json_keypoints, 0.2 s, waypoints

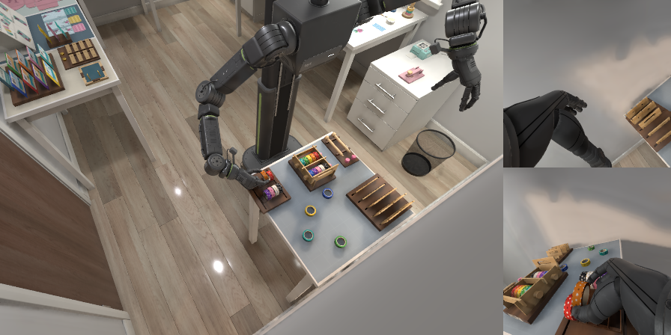R 328 -386 70, 3 87 -49, 100 -3 1, 23, tips 13 15 104, 13 63 105, 5 38 52, -8 35 47, -18 35 43. L 560 92 437, 0 0 -100, -100 0 0, 81, tips 13 10 103, 18 -89 104, 3 -90 105, -11 -90 102, -24 -88 86. Base. Camera 760 -722 986, -45 29 -84, 53 85 1
{"right": {"points": [324.2, -490.2, 128.8, 306.0, -385.2, 69.5, 349.4, -386.5, 69.7], "thumb": [12.8, 14.6, 104.5], "index": [12.6, 63.3, 105.2], "middle": [5.3, 38.0, 52.2], "ring": [-8.2, 35.0, 47.0], "little": [-18.4, 35.2, 42.7]}, "left": {"points": [560.7, 91.4, 557.0, 510.1, 91.5, 437.1, 610.7, 91.5, 436.9], "thumb": [12.6, 10.3, 103.3], "index": [17.7, -89.0, 104.3], "middle": [3.3, -89.5, 105.2], "ring": [-10.5, -90.1, 102.1], "little": [-23.6, -87.9, 85.7]}, "base": [0.0, 0.0, 0.000]}

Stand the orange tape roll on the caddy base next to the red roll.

{"right": {"points": [322.2, -491.0, 117.2, 311.4, -385.9, 58.6, 339.2, -386.7, 58.7], "thumb": [13.7, 29.7, 101.9], "index": [14.7, 48.9, 102.9], "middle": [5.4, 38.0, 52.1], "ring": [-8.3, 34.2, 47.6], "little": [-18.2, 35.2, 42.7]}, "left": {"points": [561.1, 91.2, 556.6, 510.7, 91.3, 436.7, 611.3, 91.3, 436.6]}, "base": [-0.2, 0.1, 0.000]}
